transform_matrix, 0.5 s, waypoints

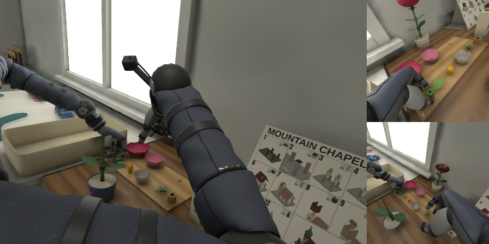R 432 40 252, -26 37 -89, 82 58 0, 18, tips 15 23 124, 15 70 126, 6 44 74, -10 40 66, -21 39 59. L 442 335 24, -5 -37 -93, -99 14 0, 5, tips 15 -33 125, 15 -62 126, 7 -43 74, -10 -40 66, -22 -39 59. Camera 200 -467 503, 52 78 -35, 85 -52 11
right matrix: -0.513 0.817 -0.263 0.432 0.729 0.576 0.370 0.040 0.454 -0.002 -0.891 0.252; gripper: 0.018; thumb: 0.015 0.023 0.124; index: 0.015 0.070 0.126; middle: 0.006 0.044 0.074; ring: -0.010 0.040 0.066; little: -0.021 0.039 0.059
left matrix: -0.131 -0.990 -0.054 0.442 -0.918 0.142 -0.371 0.335 0.375 0.001 -0.927 0.024; gripper: 0.005; thumb: 0.015 -0.033 0.125; index: 0.015 -0.062 0.126; middle: 0.007 -0.043 0.074; ring: -0.010 -0.040 0.066; little: -0.022 -0.039 0.059

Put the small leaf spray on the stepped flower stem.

right gripper: 0.019; little: -0.021 0.039 0.058
left matrix: -0.131 -0.990 -0.055 0.443 -0.917 0.142 -0.372 0.335 0.375 0.001 -0.927 0.038; gripper: 0.000; thumb: 0.016 -0.043 0.122; index: 0.017 -0.052 0.123; middle: 0.007 -0.044 0.069; ring: -0.010 -0.040 0.061; little: -0.021 -0.040 0.055
